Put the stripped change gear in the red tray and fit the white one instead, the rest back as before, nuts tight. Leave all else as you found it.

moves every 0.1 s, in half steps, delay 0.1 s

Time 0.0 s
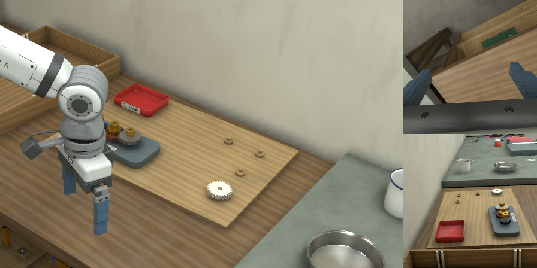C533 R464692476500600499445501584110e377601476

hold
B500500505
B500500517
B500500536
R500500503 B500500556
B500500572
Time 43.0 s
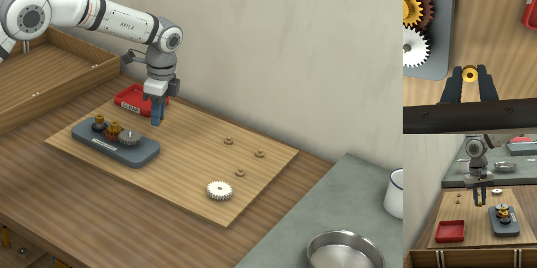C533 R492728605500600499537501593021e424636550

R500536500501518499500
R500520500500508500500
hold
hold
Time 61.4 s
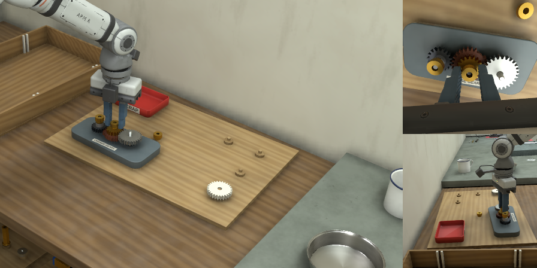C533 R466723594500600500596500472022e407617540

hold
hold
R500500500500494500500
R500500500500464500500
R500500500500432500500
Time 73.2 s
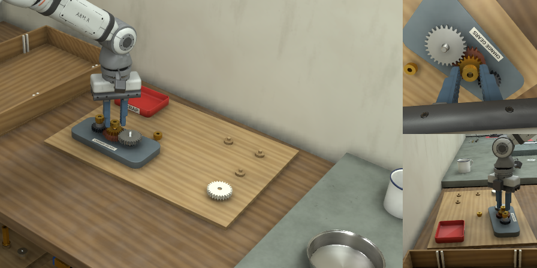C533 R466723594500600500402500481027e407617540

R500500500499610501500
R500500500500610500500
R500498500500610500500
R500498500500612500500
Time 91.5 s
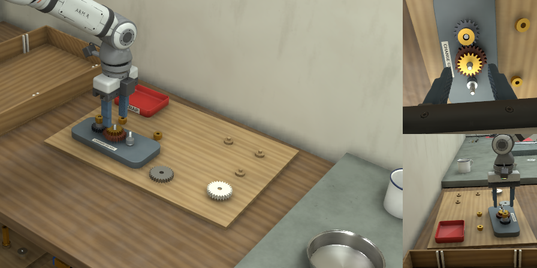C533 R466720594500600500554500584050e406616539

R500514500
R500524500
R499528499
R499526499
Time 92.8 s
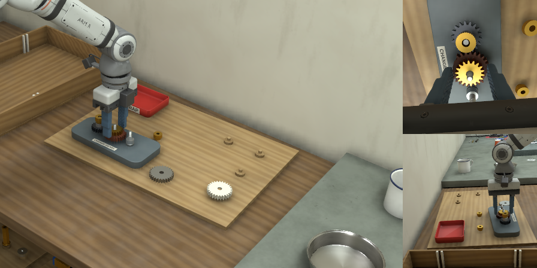C533 R466727594500600500554500584039e408618541

hold
hold
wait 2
R500494500
R500488500
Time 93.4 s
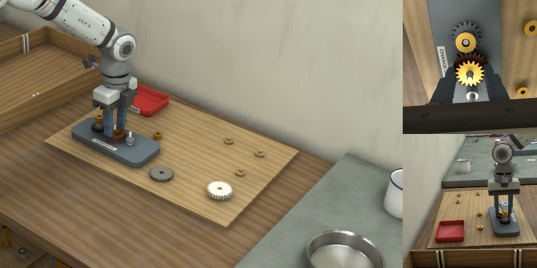C533 R466727594500600500554500584038e408618541

R500476500
R499468499
R499468499
R501476501
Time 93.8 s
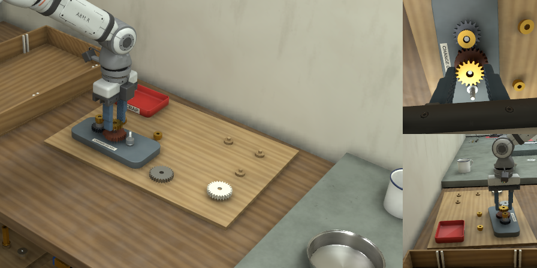C533 R466722594500600500554500584038e407617540

R504488507
R511496514
R524500530
R539500549
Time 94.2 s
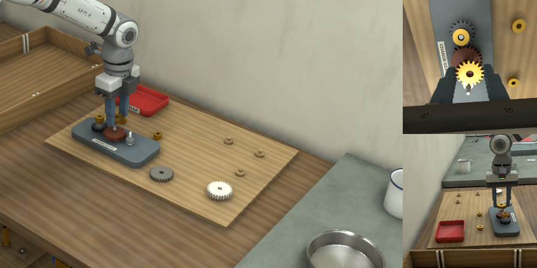C533 R467720597500600500554500584038e407617540

R550502566
R554508570
R546524559
R535542544
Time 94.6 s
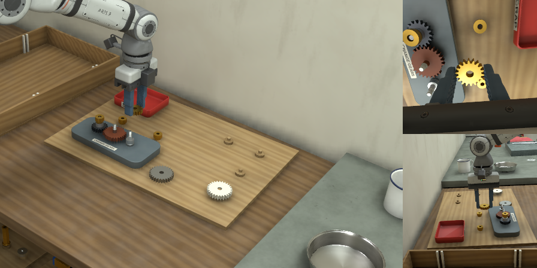C533 R478721610500600499554501584038e414627549

R521552524
R508554509
R501538501
R500520500
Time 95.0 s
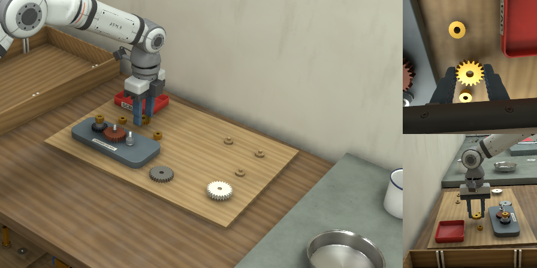C533 R481732615500600499554500584038e420636555

R500506500
hold
R499498499
hold
hold
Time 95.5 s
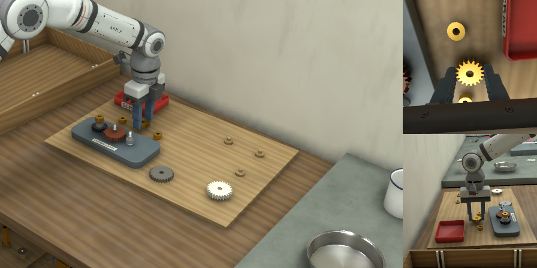C533 R481734615500600500554500584038e421637556

R500502500
R500504500
R499510499
R500514497
R501512499
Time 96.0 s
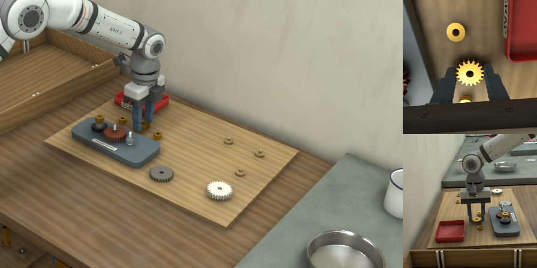C533 R481736615500600500554500584038e421638556

R500506500501500501512
hold
R499502499500500500500
hold
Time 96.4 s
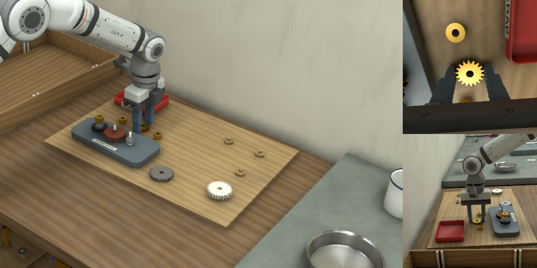C533 R481737615500600500554500584048e421638556

R500500500
hold
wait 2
R500494500
R500488500
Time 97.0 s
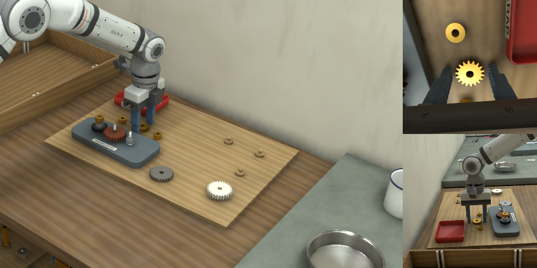C533 R481737615500600500554500584050e421638556

R500472500
R499456499500500500518
R494442491500496500500
R488440484500490500500
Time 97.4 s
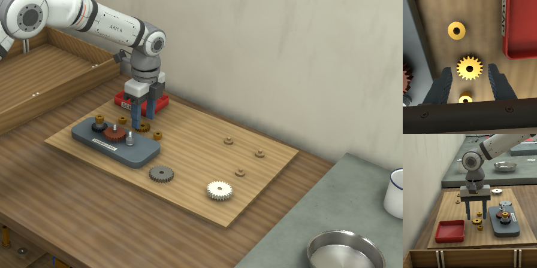C533 R481731615500600500554500584054e420636555

R476450470500482500500
R464464454500474500500
R453480440500466500500
R450490434500464500500
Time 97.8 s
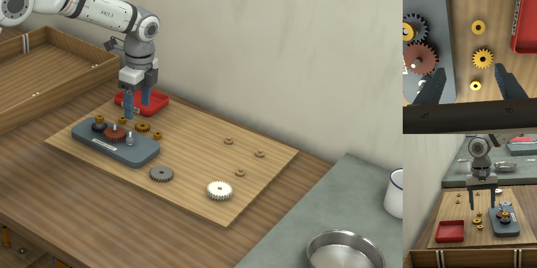C533 R477721609500600500543500591068e414627549

R454498441500468500500
R464500454499474501500
R478500471499484501500
R489500486500492500500
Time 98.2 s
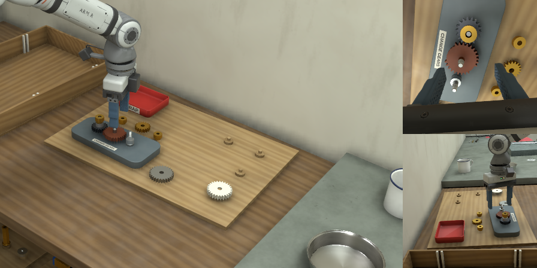C533 R467720596500600500520500598068e407617540

hold
hold
hold
R500502500
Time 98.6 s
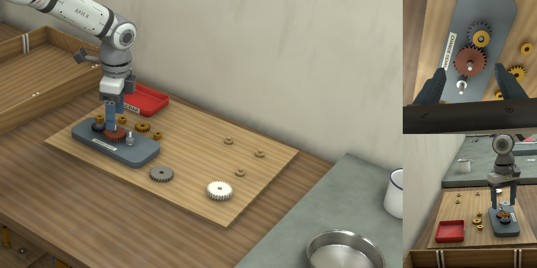C533 R466720594500600500516500599068e406616539

R500508500
R500520500
R500532500
R500536500
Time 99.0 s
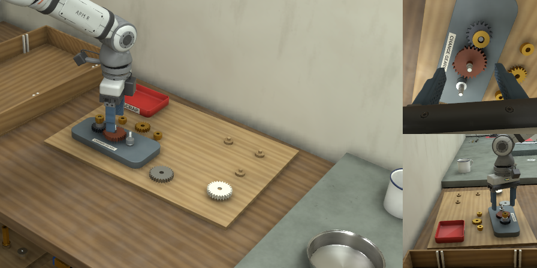C533 R466722594500600500516500599068e407617540

R500534500
R499524499
R499514499
hold
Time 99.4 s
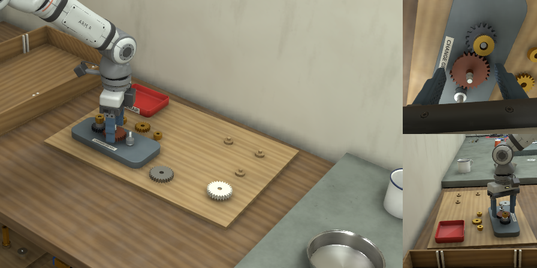C533 R466729594500600500516500599068e409619542

hold
R500498500500500500478
hold
hold
hold
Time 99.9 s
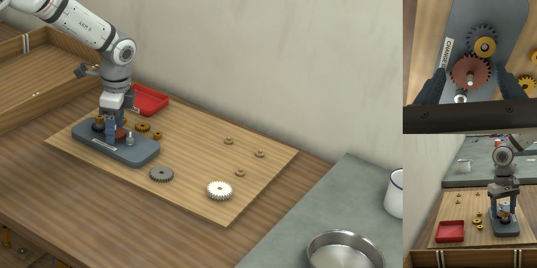C533 R466730594500600500516500599065e409619542

hold
hold
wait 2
R500496500
R500490500
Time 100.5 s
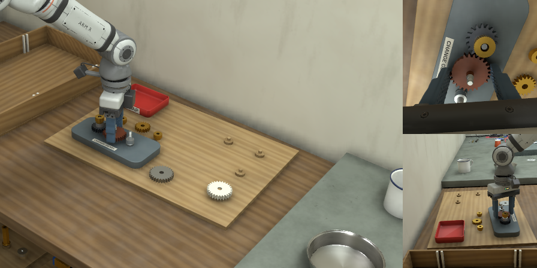C533 R466730594500600500516500599056e409619542

R500478500
R500468500
R500462500
R500462500
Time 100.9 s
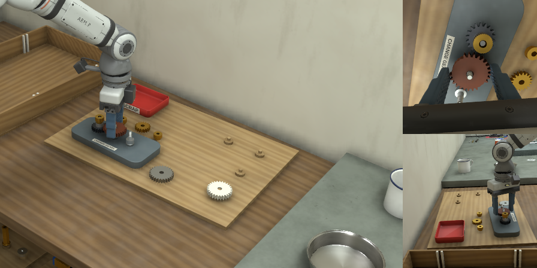C533 R466725594500600500516500599056e408618541

R500472500
R501484501
R504492513500496500500
R508498528500490500500
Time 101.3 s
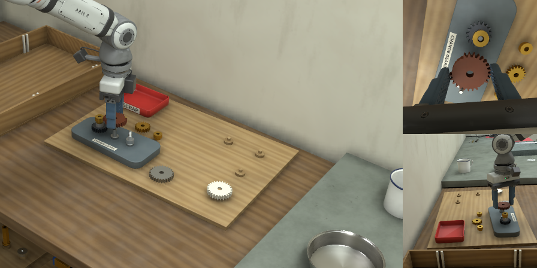C533 R466719595500600500516500599056e406616539

R513500551500482500500
R519500574500474500500
R523500587500466500500
R525502592500458500500
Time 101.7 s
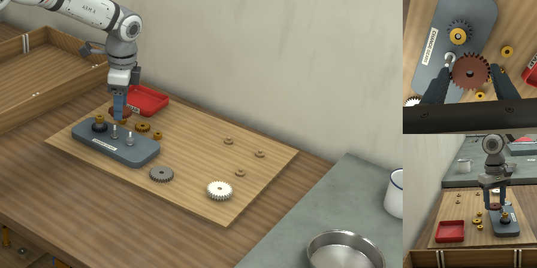C533 R468719605500600500504500600056e409621545

R525502595501454499500
R525502598501452499500
R525508595501454499500
R525520592500460500500
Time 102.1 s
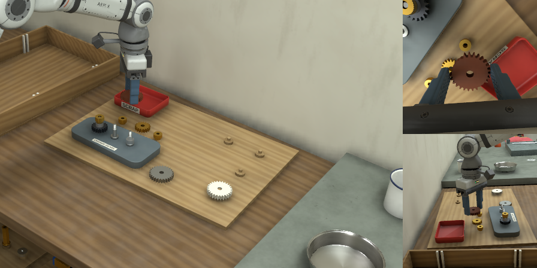C533 R474719626500600500470500595056e415635558

R523534578500470500500
R517544564503478500500
R511534540503488500500
R505518517501496499500
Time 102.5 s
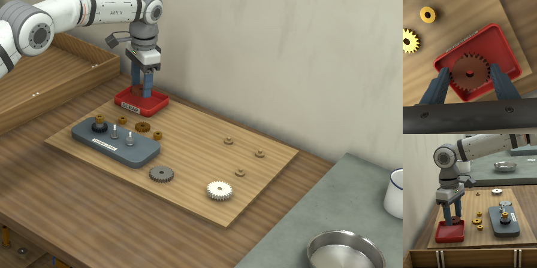C533 R478727644500600500447500585056e421659572

R503506506
hold
hold
hold
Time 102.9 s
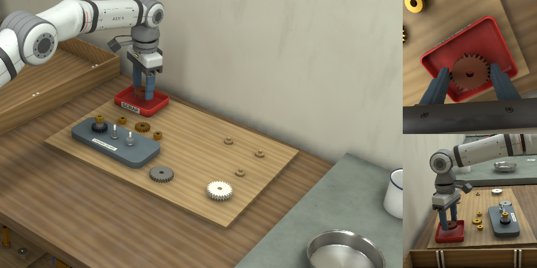C533 R479729645500600500447500584056e422660573

R499498499
hold
R499500499
R496502499
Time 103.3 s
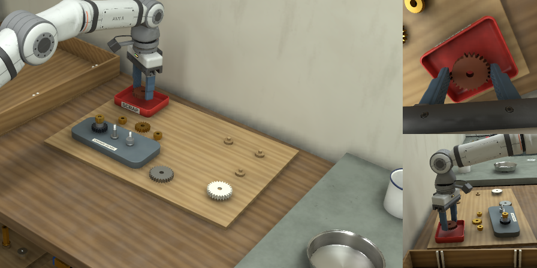C533 R479729645500600500447500585056e422660573

R496510499
R497518500
R500524500
R500526500
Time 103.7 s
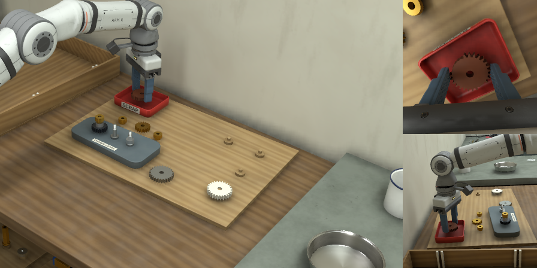C533 R478731645500600500447500585056e421659573

R499522499
R500514500
R500506500500498500510
R500502500500498500508
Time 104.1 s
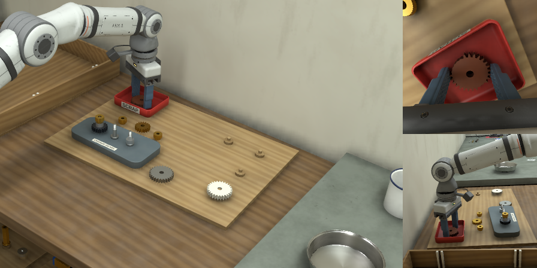C533 R478736645500600500447500585056e422661573

R500502500500500500500
hold
hold
hold
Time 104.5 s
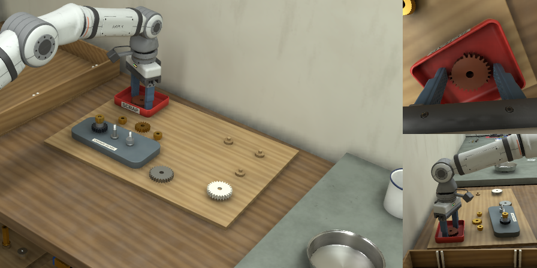C533 R478736645500600500446500584064e422661573

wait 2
R499490499
R499482499
R500472500
R501468499500500500504
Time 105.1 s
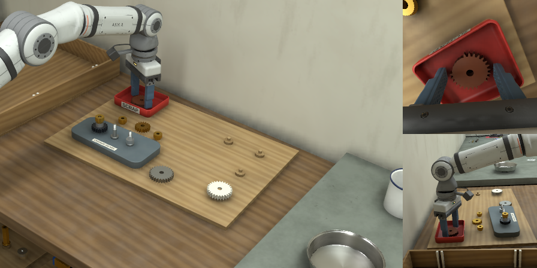C533 R478734645500600500446500584064e422660573

R504476493
R509486483500502500500
R520496464500506500500
R531498443500508500500
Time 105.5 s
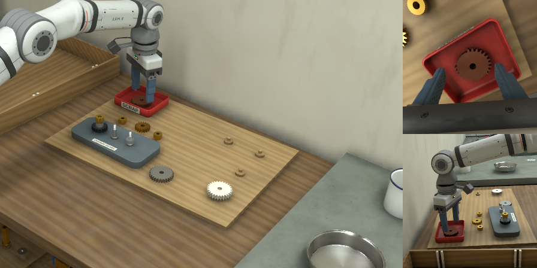C533 R479729644500600500447500585068e422658572

R538498424500512500500
R543498414500518500500
R547500410500526500500
R550500410500532500500
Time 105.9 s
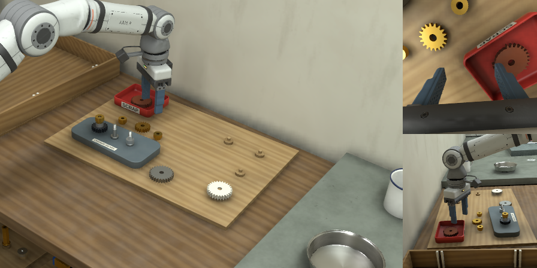C533 R487729629500600500455500589068e425649563

R548500412500536500500
R547498410499540501500
R547498410499544501500
R547500410499548499500
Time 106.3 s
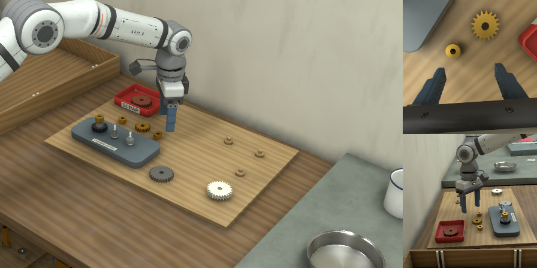C533 R499729607500600500484500599068e430642550

R547500410499548499500
R547498410500548500500
R548500412500546500500
R548498412500542500500
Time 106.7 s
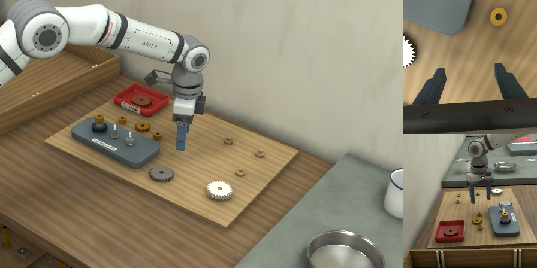C533 R508729590500600500516500599068e434640543

R547498410500536500500
R547500410500532500500
R548500412499526501500
R547500416497518500500
